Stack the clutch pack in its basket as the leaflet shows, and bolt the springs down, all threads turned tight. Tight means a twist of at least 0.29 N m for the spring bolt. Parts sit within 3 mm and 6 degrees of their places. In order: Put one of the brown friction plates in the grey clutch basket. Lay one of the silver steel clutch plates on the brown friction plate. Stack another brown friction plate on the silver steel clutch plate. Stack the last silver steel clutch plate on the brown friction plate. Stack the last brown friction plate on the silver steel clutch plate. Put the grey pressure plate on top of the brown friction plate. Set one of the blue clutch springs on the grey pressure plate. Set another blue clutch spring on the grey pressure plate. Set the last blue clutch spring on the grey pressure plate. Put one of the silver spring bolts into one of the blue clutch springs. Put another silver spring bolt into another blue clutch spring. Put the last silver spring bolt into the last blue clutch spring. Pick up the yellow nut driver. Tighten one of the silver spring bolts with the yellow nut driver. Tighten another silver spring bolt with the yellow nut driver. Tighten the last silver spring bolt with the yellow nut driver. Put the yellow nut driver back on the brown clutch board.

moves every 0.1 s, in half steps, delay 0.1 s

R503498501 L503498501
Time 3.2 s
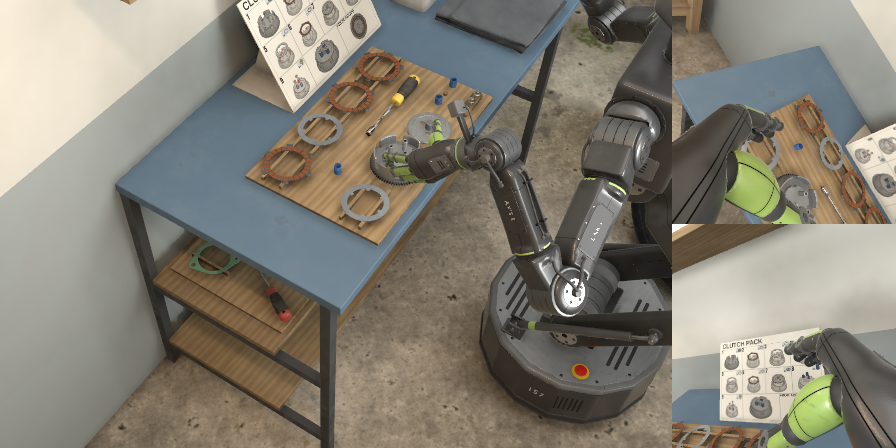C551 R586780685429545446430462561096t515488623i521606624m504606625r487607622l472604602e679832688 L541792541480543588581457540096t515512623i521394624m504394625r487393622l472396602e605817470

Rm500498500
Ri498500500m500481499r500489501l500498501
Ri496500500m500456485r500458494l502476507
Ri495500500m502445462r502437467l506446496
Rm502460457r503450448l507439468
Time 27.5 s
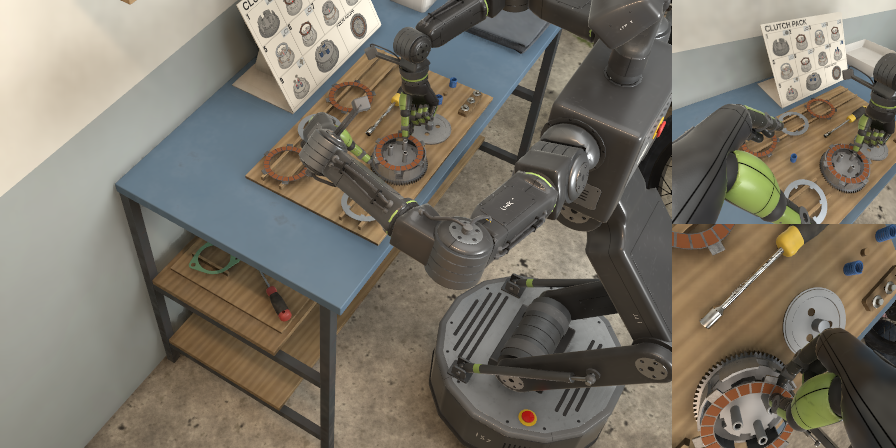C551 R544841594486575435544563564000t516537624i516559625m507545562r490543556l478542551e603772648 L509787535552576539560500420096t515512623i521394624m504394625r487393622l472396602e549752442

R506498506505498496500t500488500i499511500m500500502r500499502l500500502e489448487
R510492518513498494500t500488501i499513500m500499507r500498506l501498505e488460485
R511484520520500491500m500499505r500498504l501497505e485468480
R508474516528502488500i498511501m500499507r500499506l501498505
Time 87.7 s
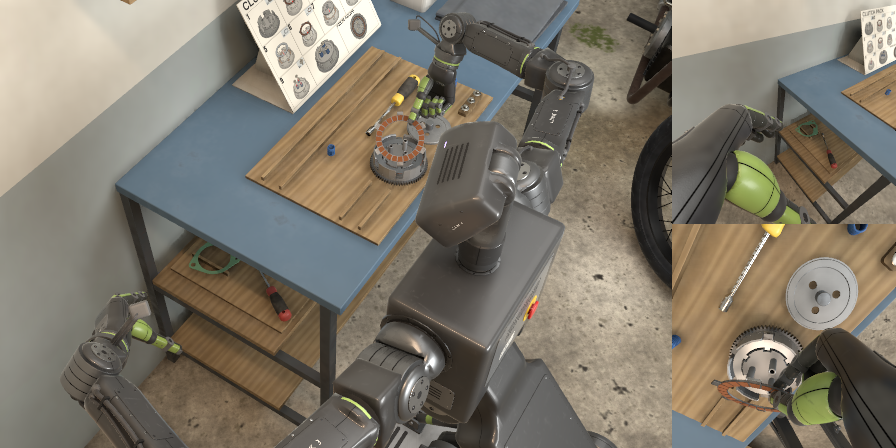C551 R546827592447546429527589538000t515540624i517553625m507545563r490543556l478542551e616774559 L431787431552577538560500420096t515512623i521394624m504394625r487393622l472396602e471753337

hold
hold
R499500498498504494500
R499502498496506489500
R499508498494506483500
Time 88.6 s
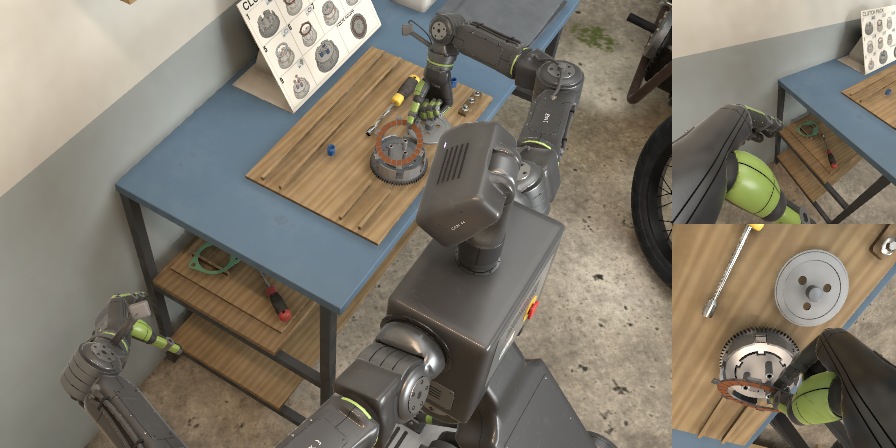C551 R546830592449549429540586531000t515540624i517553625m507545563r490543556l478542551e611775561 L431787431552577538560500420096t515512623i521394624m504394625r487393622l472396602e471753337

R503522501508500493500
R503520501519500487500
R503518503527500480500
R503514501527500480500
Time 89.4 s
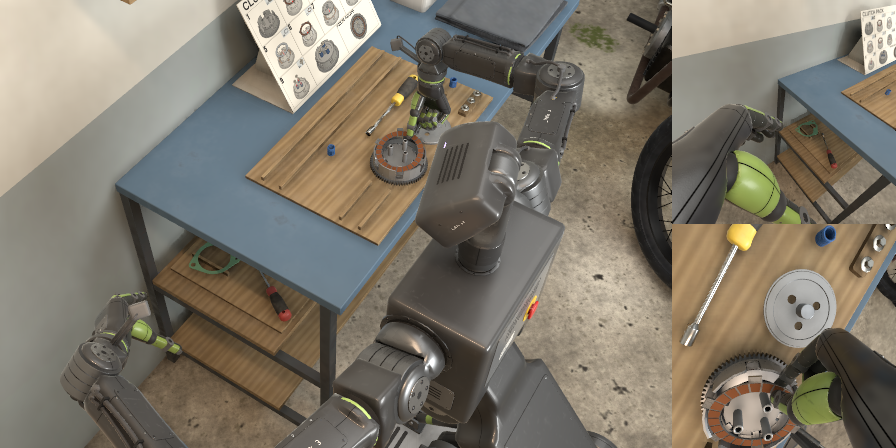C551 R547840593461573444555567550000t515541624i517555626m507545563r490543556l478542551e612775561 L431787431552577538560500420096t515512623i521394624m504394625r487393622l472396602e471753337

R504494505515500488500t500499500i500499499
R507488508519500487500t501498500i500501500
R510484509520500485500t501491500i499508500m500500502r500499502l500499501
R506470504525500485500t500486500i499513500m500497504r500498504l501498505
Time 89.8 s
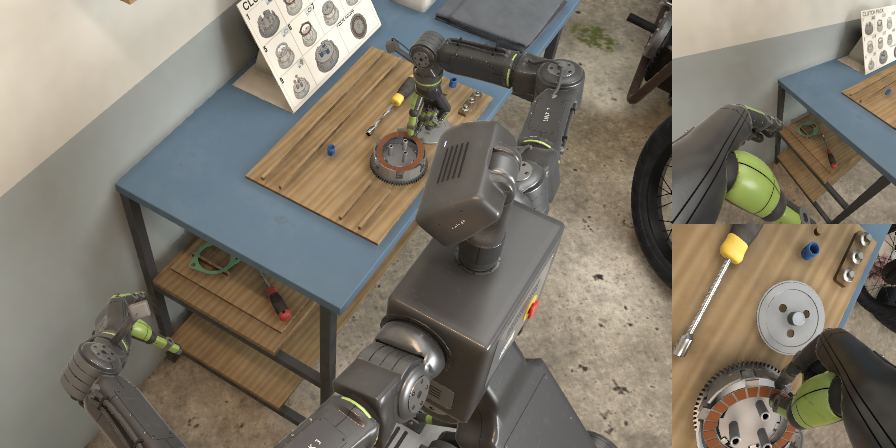C551 R549839595469584455561554558000t515537624i516557625m507545563r490543556l478542551e612774561 L431787431552577538560500420096t515512623i521394624m504394625r487393622l472396602e471752337

R499460496527498486500t500489500m500500505r500499503l500499503
R497460491530494494500m500500503r500499506l501498505
R497468486533490504500m499500506l501499504
R497474486532486508500m499500506r500499505
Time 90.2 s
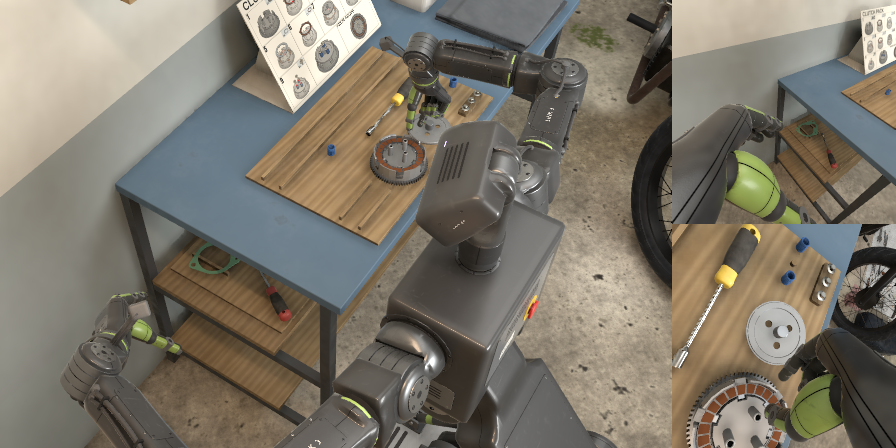C551 R549833595477592470563538568016t515525624i516569625m507544568r490541561l478540555e614773560 L431787431552577538560500420096t515512623i521394624m504394625r487393622l472396602e471752337

R497478486529486509500l500500502
R499482490520490508500m500500502
R498488494513494506500m500500501
R499494496
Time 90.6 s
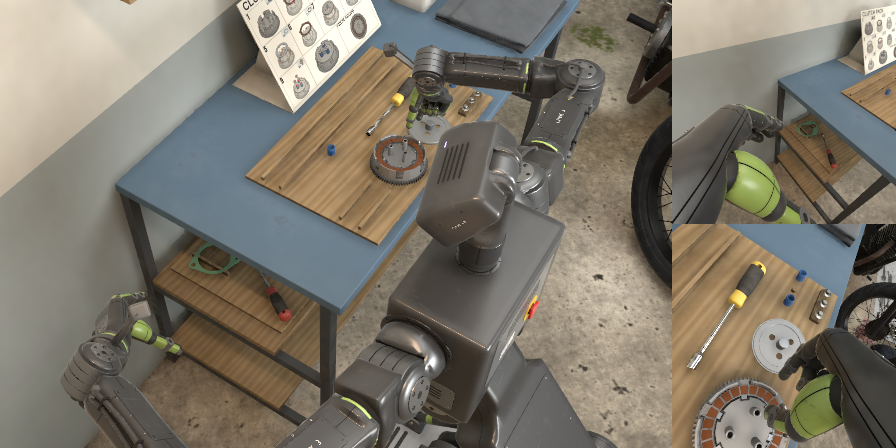C551 R548828593473595488554525580017t515524624i516570625m506543573r490540565l479539559e621771556 L431787431552577538560500420096t515512623i521394624m504394625r487393622l472396602e471752337

Rr500500501
hold
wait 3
R503500501
hold
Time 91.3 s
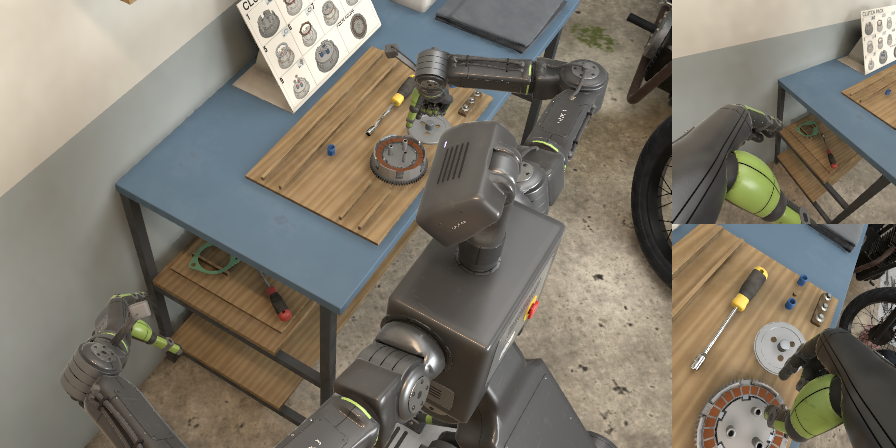C551 R548828593472595490553525581017t515524624i516570625m506543574r490540566l478539559e621771556 L431787431552577538560500420096t515512623i521394624m504394625r487393622l472396602e471752337

hold
R502498499502500499500
hold
hold
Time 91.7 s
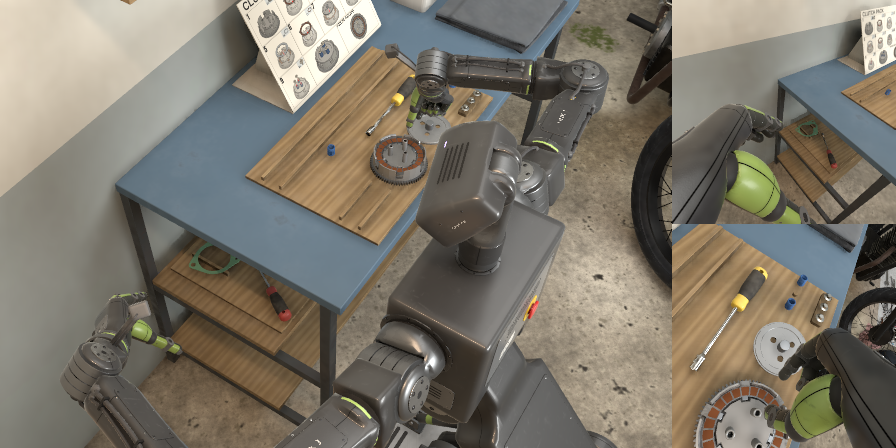C551 R548828593472596490553524581017t515524624i516570625m506543574r490540566l478539559e621771556 L431787431552577538560500420096t515512623i521394624m504394625r487393622l472396602e471752337

R500490500e500490500 L501490497e500490500
R500474500e500474500 L502474499e500474500
R500456500e500460500 L500456500e500460500
R501446497e500456500 L500448500e501454502
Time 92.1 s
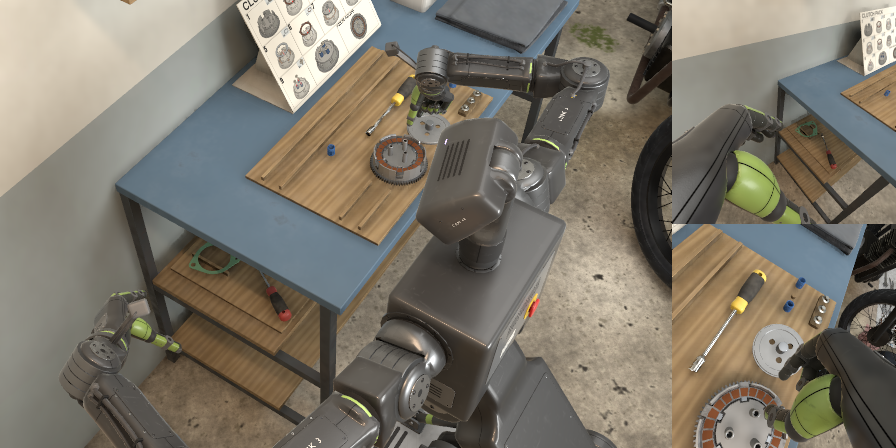C551 R548824593472596490553524581017t515524624i516570625m506543574r490540566l478539559e621766556 L431783431552577539560500420096t515512623i521394624m504394625r487393622l472396602e471747337

R501448497e500458500 L499448498e501454502
R500456500e500460500 L501454497e500458500
R500460500e500460500 L502460499e500460500
R500460500e500460500 L502462499e500462500
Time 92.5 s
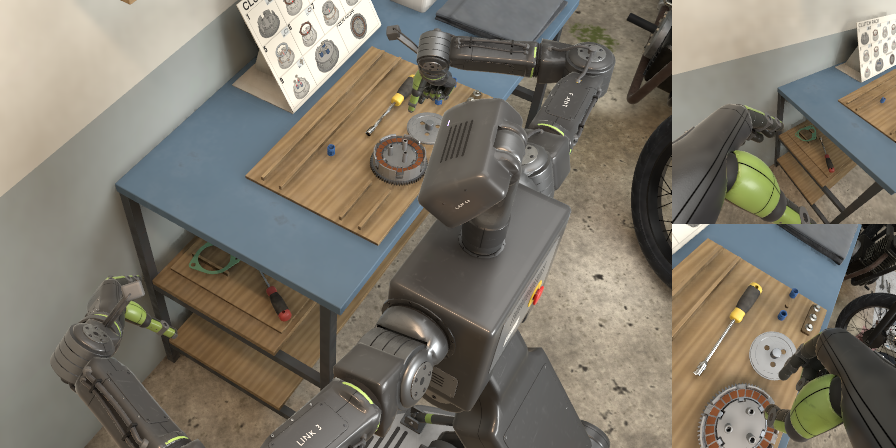C551 R548815593472596490554524581017t515524624i516570625m506543574r490540566l479539559e621759556 L431774431551577538560500420096t515512623i521394624m504394625r487393622l472396602e471740337

R502470499e500462500 L502470499e500466500
Re500476500 Le499480498
R501496497
R501498497 L501500497
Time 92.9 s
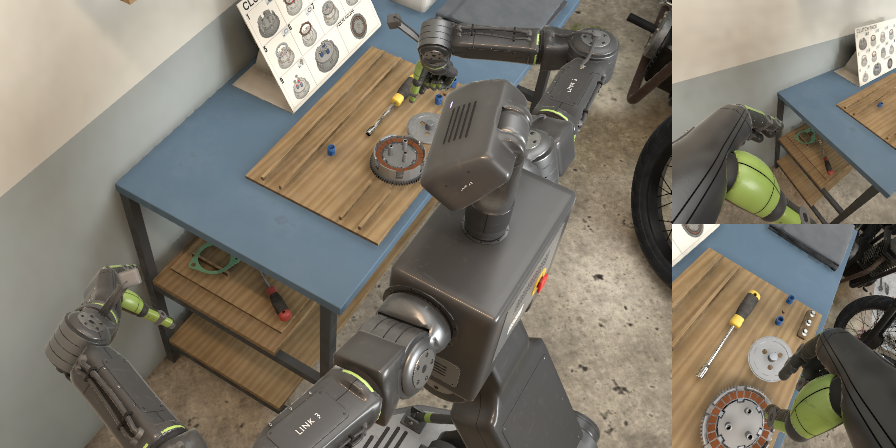C551 R548809594472596490554524581017t515524624i516570625m506543574r490540566l479539559e621752556 L431768431552577538560500420096t515512623i521394624m504394625r487393622l472396602e471733337

hold
hold
hold
B499494500
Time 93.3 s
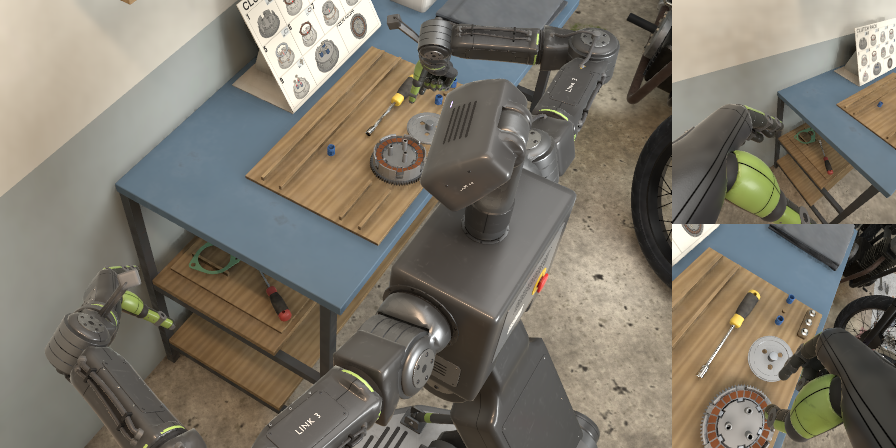C551 R548809593472596490553524581017t515524624i516570625m506543574r490540566l479539559e621752556 L431768431552577538560500420096t515512623i521394624m504394625r487393622l472396602e471733337

B497483500
B495470500
B494460500
B492451500
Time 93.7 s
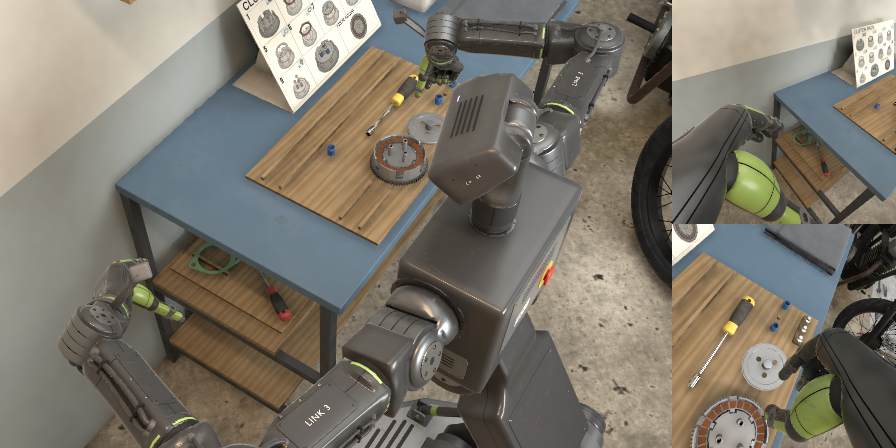C551 R555809601473596491554523581017t515524624i516570625m506543574r490540566l479539559e629752565 L438768438552576539560500420096t515512623i521394624m504394625r487393622l472396602e479733346

B491446500
B491443500
B491443500
B491445500
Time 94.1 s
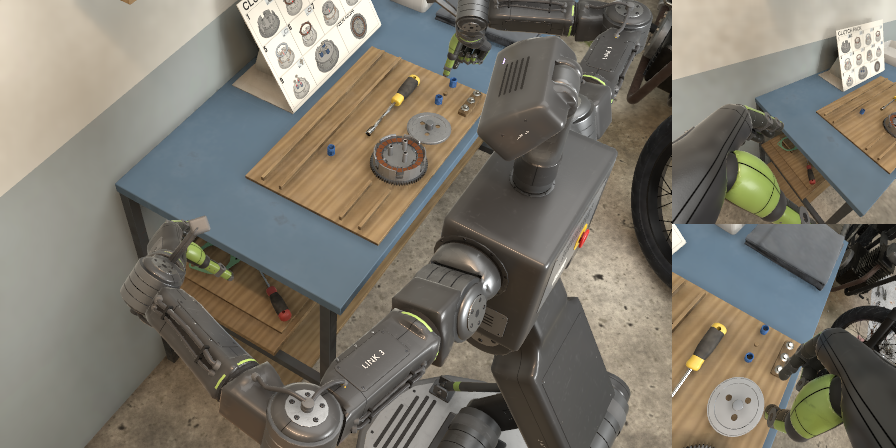C551 R572809620472596490553524581017t515524624i516570625m506543574r490540566l479539559e646752583 L455768457552577538560500420096t515512623i521394624m504394625r487393622l472396602e495733364

B492450500
B494458500
B495468500
B497480500
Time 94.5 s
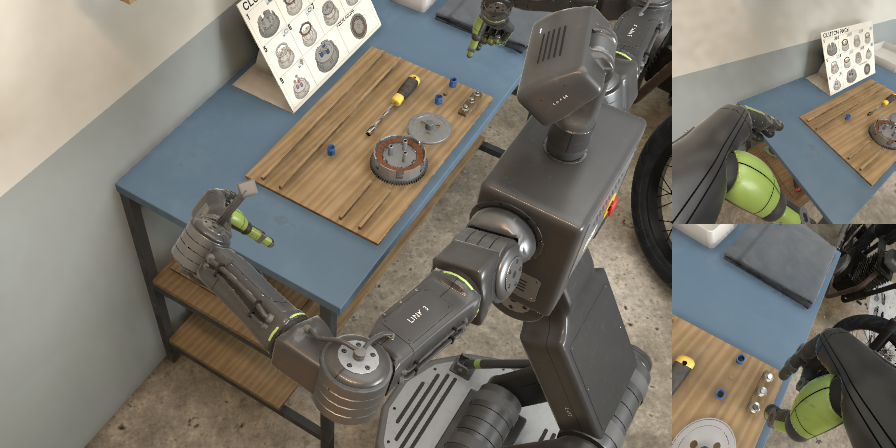C551 R585810634472595490553524581017t515524624i516570625m506543574r490540566l479539559e656752595 L467768471551577538560500420096t515512623i521394624m504394625r487393622l472396602e506733376

B499492500
hold
hold
hold
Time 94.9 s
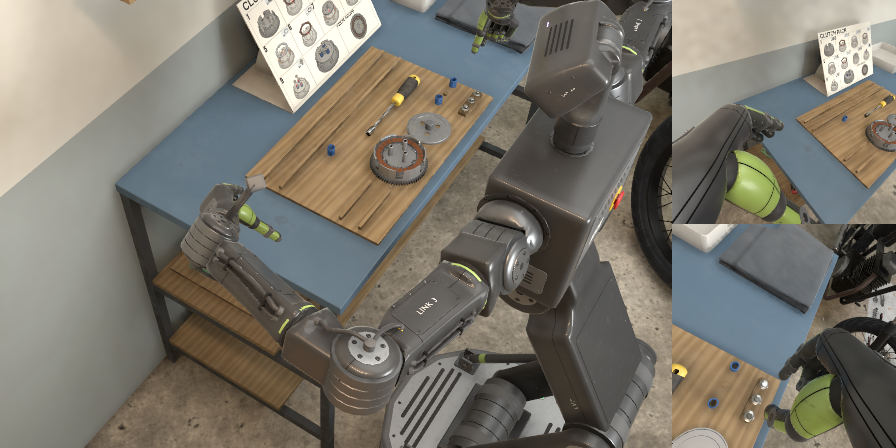C551 R586809635472596490553524581017t515524624i516570625m506543574r490540566l478539559e659752599 L468768472552576539560500420096t515512623i521394624m504394625r487393622l472396602e509734379

hold
hold
hold
hold
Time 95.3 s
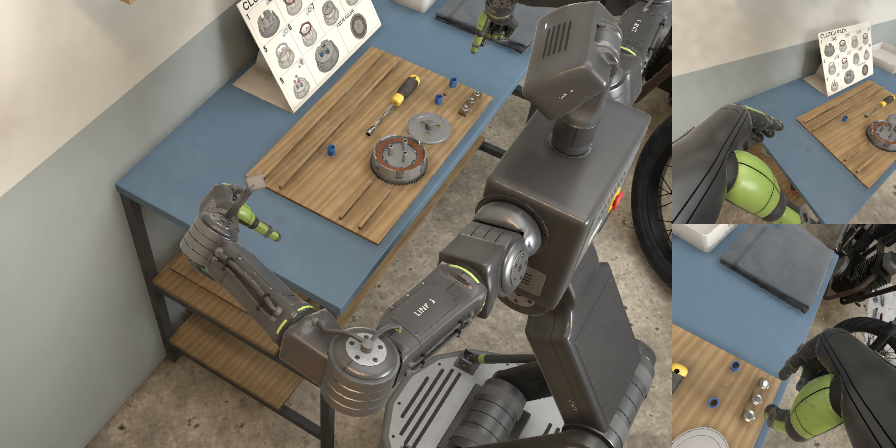C551 R586809636472596490553524581017t515524624i516570625m506543574r490540566l479539559e660752598 L469768473552577538560500420096t515512623i521394624m504394625r487393622l472396602e509733380

hold
R495504491503496501500t500498500i500501500
R488512483505488502500
R480524471506480506500
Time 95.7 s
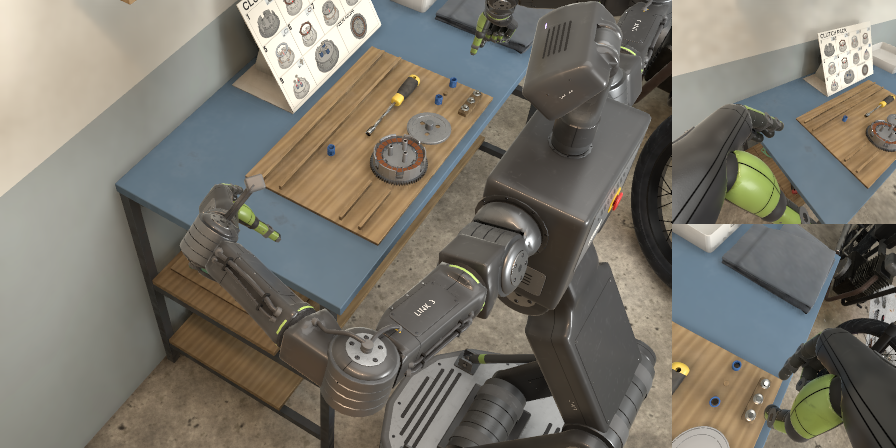C551 R585811634472596491550523584019t515523624i516571625m506544574r490540566l479539559e660752598 L469768473552577538560500420096t515512623i521394624m504394625r487393622l472396602e509733380

R472532463509474508500i499500500
R469536458511470509500
R466538457512468511500
R466538457512468511500
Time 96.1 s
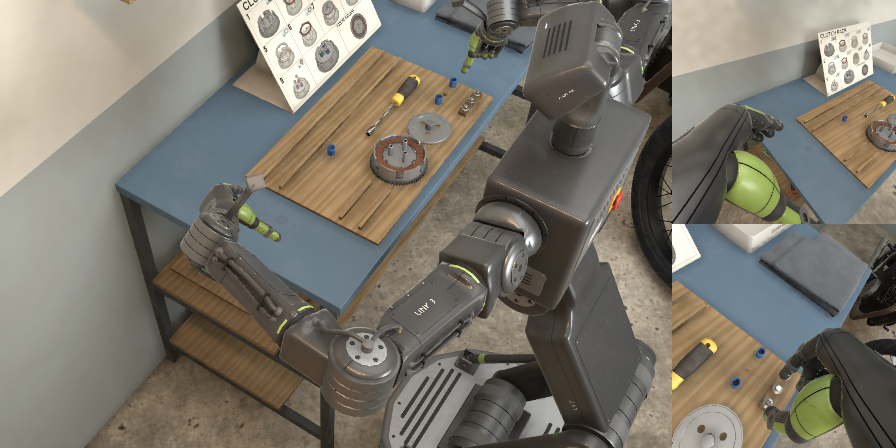C551 R578819626468594492529518594020t515523624i515571625m506544574r490540566l479539559e660752598 L469768473552577538560500420096t515512623i521394624m504394625r487393622l472396602e509733380

R466538457511468509500
R466540457511470509500
R467540459512470511500
R468544462512470511500
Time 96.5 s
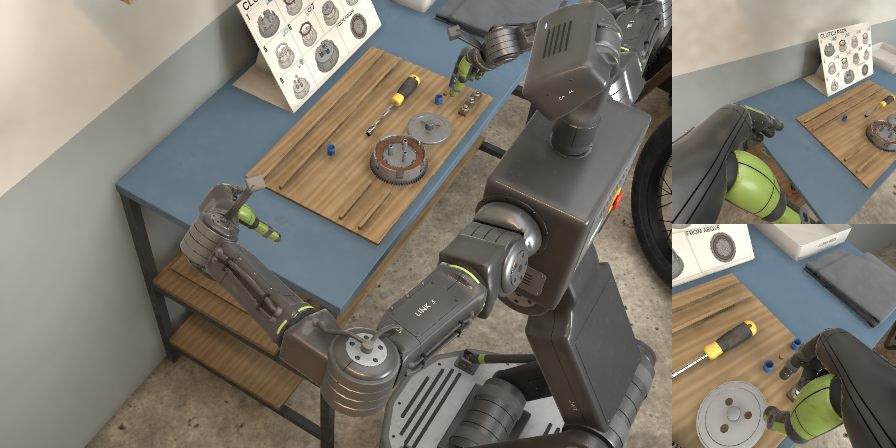C551 R570828617464593492505511599020t515523624i515571625m506544574r490540566l479539559e658755599 L469768473552577538560500420096t515512623i521394624m504394625r487393622l472396602e509733380

R474548467511470509500
R480550473511470509500
R485548480511472509500
R491538486506480506500
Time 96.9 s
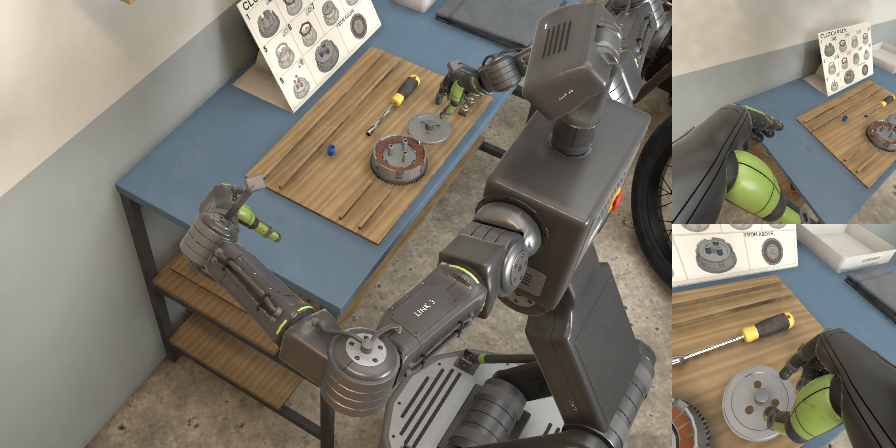C551 R564839611460591491483502598020t515523624i515571625m506544574r490540566l479539559e655759601 L469768473552577538560500420096t515512623i521394624m504394625r487393622l472396602e509733380

R495522491503488503500
R498510494
hold
hold
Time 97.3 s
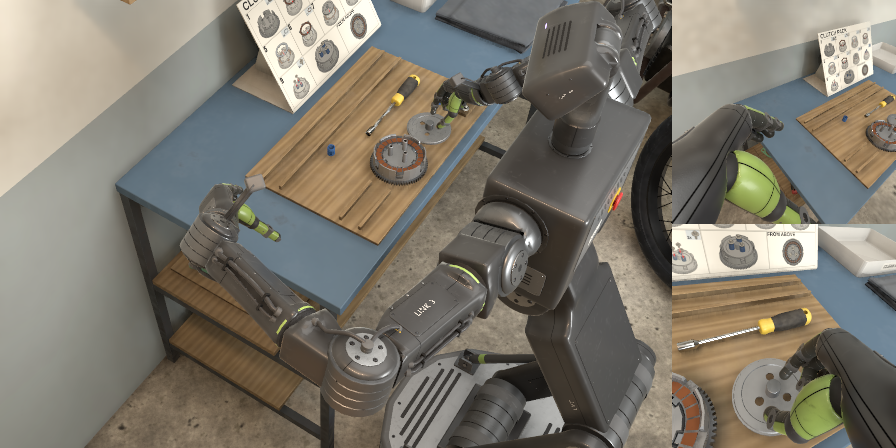C551 R564842610459591490477500597020t515523624i515571625m506544574r490540566l479539559e654760601 L469768473552577539560500420096t515512623i521394624m504394625r487393622l472396602e509733380

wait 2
R497506510501502502500
R491518518
R489528518
R491530516502502499500t500504500i500495500
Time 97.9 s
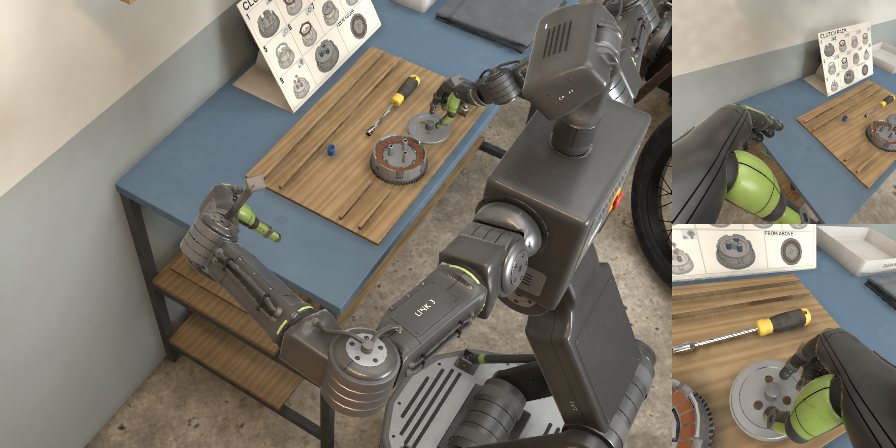C551 R562845612459591491478500598020t515523624i515571625m506544574r490540566l479539559e651763602 L469768473552577539560500420096t515512623i521394624m504394625r487393622l472396602e509733380

R497524510
R501516502t500504500i500495500
Rt500503500i500495500
R501502497t500503500i500495500
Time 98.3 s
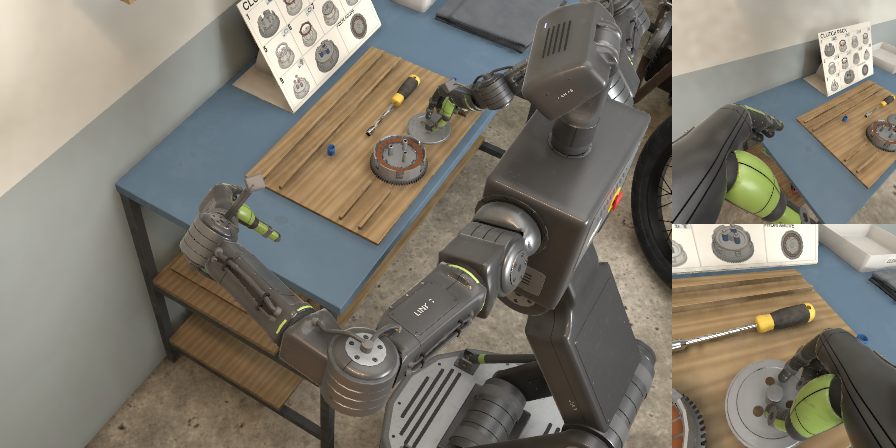C551 R561850614459591492479499598013t515527624i515566626m506544574r490540566l479539559e649765602 L469768473552577538560500420096t515512623i521394624m504394625r487393622l472396602e509733380

Rt500503500i501494500
Rt500503500i501494500
Rt500504500i501494500
Rt500502500i500497499
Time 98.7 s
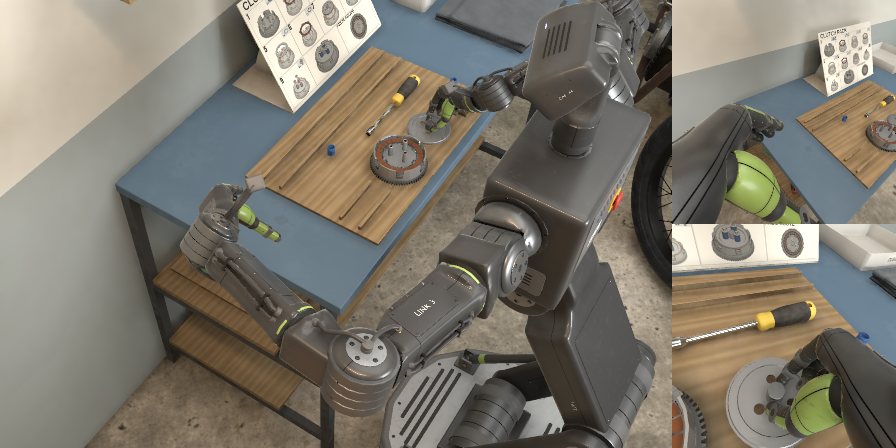C551 R561850614459591492479499598008t515529624i516560626m506544574r490540566l479539559e649765602 L469768473552577538560500420096t515512623i521394624m504394625r487393622l472396602e509733380

Rt500506498i500493497m500500498r500500498l500500499
R502496499t501510497i501490496m500500497r500500497l501500497
R502484499
R502466499t501512497i502490497m500500497r500500497l501501497
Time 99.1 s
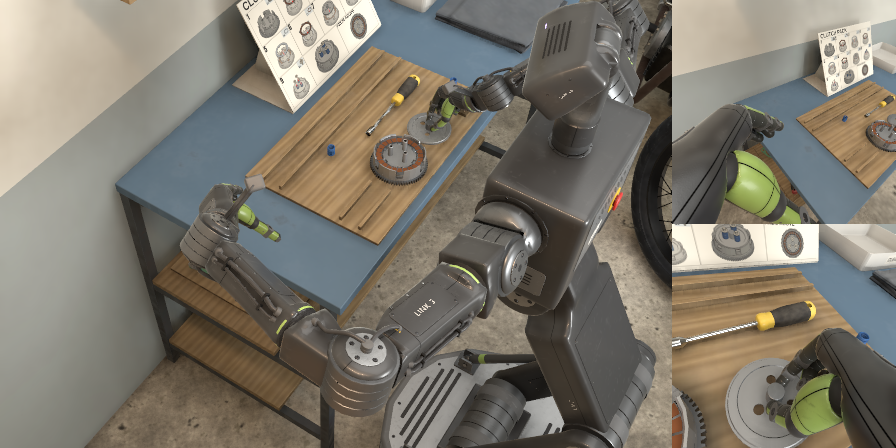C551 R561849614459591492479499598007t515530624i516559625m506544571r490540564l479539557e650765602 L469768473552577538560500420096t515512623i521394624m504394625r487393622l472396602e509733380

R502442499m500500497r500500497
R501424497500498500500i502489497m500500497l500500498
R497426491500492500500m500500497r500500497l500500498
R492440482501488502500i501488496m500500497l500500498
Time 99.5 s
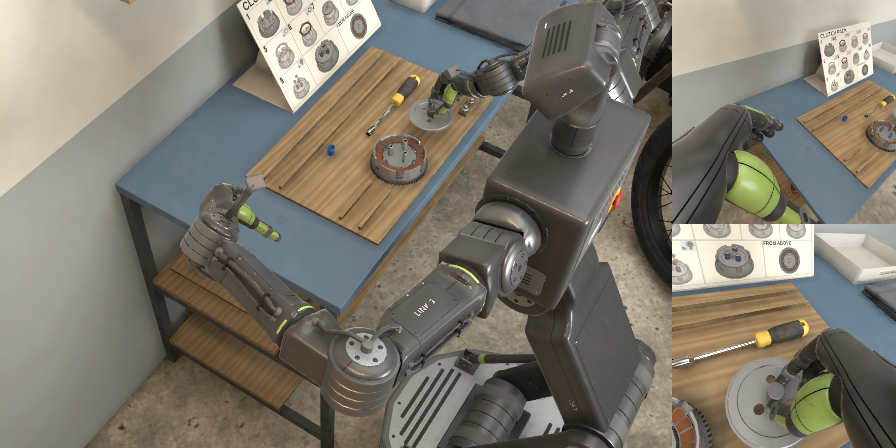C551 R561836613459591491477499597006t515530624i516559626m506544568r491540560l479540554e655759601 L469768473552577538560500420096t515512623i521394624m504394625r487393622l472396602e509733380

R482460472501480502500m500500497r500500497l500501498
R477478464500472500500
R472490457500466500500i502489496m500500497r499501498l500501498
R469494452500464500500
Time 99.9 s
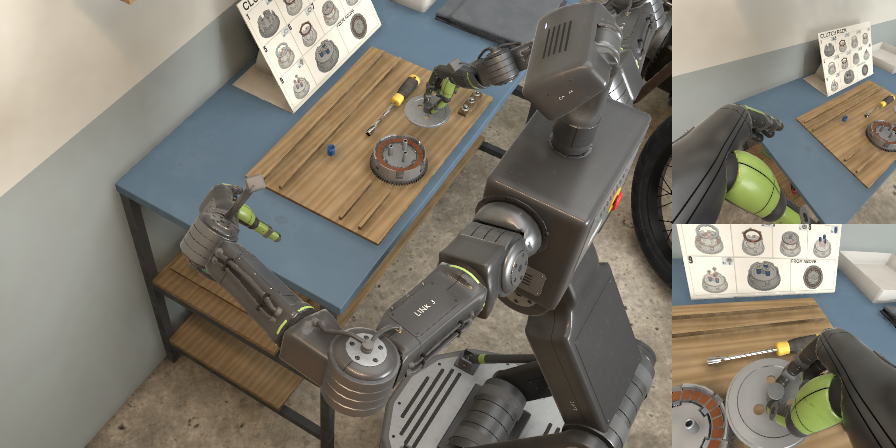C551 R557830607461591485462499592007t515530624i516559626m506544565r491540558l479541552e655758601 L469768473552577538560500420096t515512623i521394624m504394625r487393622l472396602e509733380

R469496452500464500500
R469498452500464500500m500501499r500502499
R469498453500464500500e476504510
R469498452500464500500
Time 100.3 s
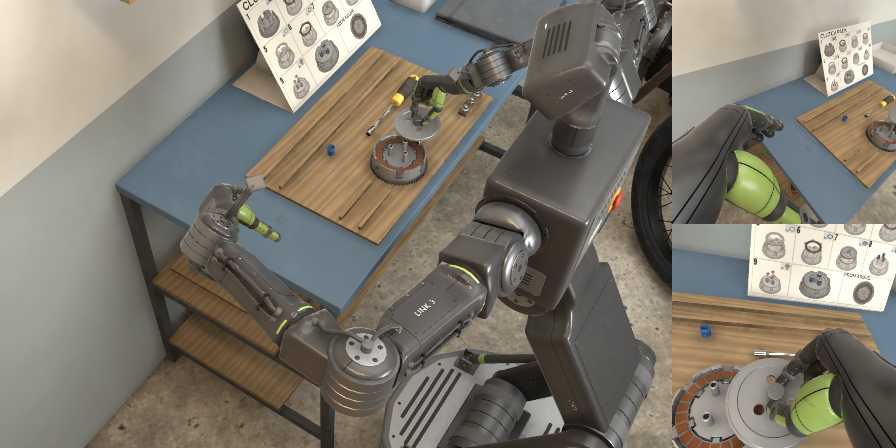C551 R550830596467591475438499579007t515530624i516559625m506545563r490542556l478541551e652760602 L469768473552577538560500420096t515512623i521394624m504394625r487393622l472396602e509733380

R469502453501464502500
R472508455500464500500
R478506465500472500500
R486504477501482502500
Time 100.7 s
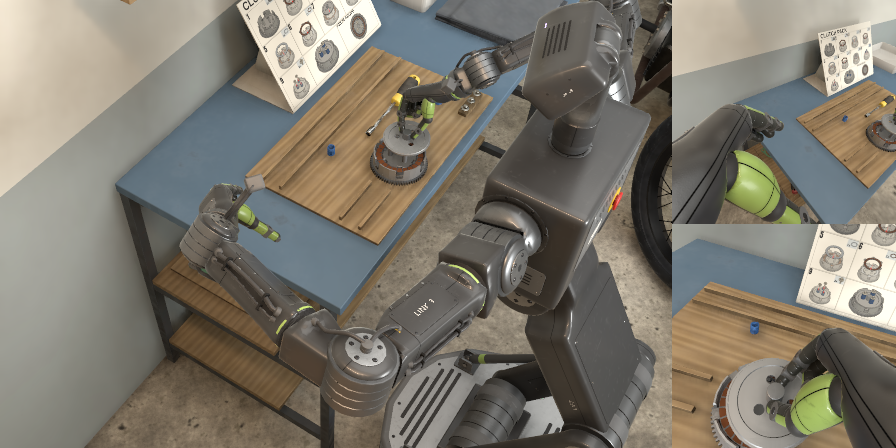C551 R542832586475591467419499558007t515530624i516559625m506545563r490542556l478541551e644762605 L469768473552577538560500420096t515512623i521394624m504394625r487393622l472396602e509733380

R496502489
R501500496500498500500
hold
hold
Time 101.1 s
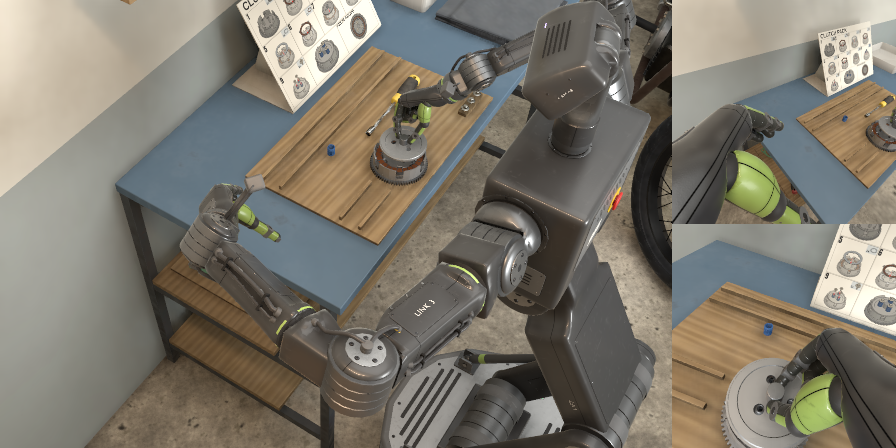C551 R542832584476591466416499555007t515530624i516559625m506545563r490542556l478541551e643763605 L469768473552577538560500420096t515512623i521394624m504394625r487393622l472396602e509733380

R502500499498500501500
R501500502
R499504503496500501500
R498506505494500502500
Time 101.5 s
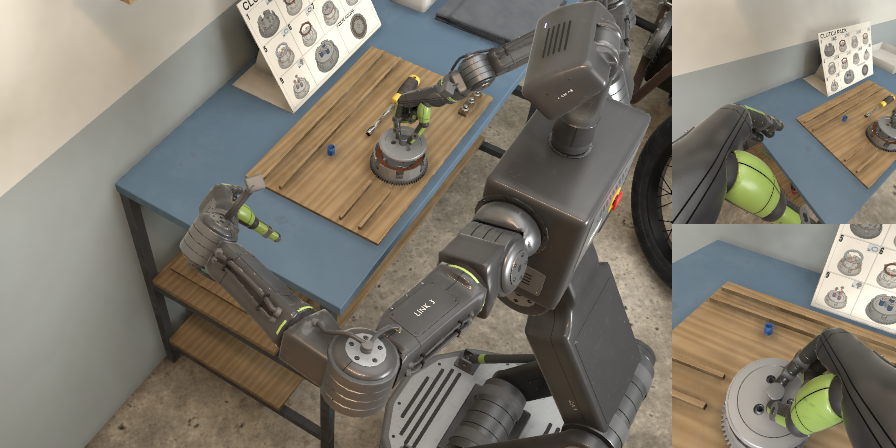C551 R541833584476590464416499555007t515530624i516559625m506545563r490542556l478541551e643763605 L469768473552577539560500420096t515512623i521394624m504394625r487393622l472396602e509733380

R499508504
R501508502498502501500
R500510500
R500508500
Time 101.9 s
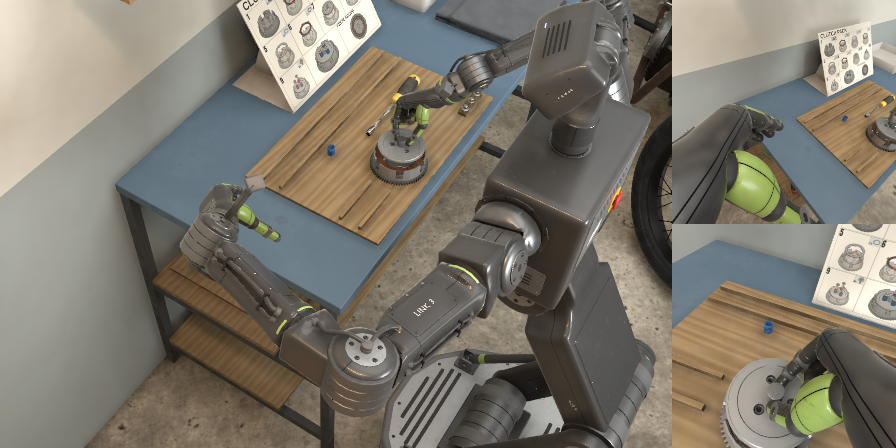C551 R541835585475589463417500555007t515530624i516559625m506545563r490542556l478541551e642763605 L469768473552577538560500420096t515512623i521394624m504394625r487393622l472396602e509733380

R502506499
hold
R502500499
hold
